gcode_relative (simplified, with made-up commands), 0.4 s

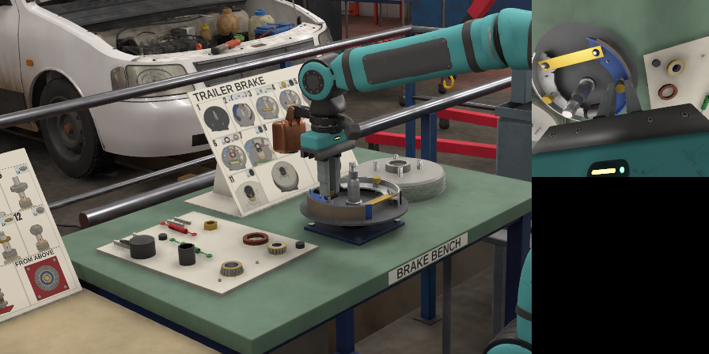R 476 -39 908, 0 0 -100, 24 97 0, 16. Camera -313 1446 1466, 51 -81 -30, -85 -52 -5

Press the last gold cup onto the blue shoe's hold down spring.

G91 G1 X0.2 Y0.2 Z-7.6 A0.0 B0.0 C0.0 S0.0
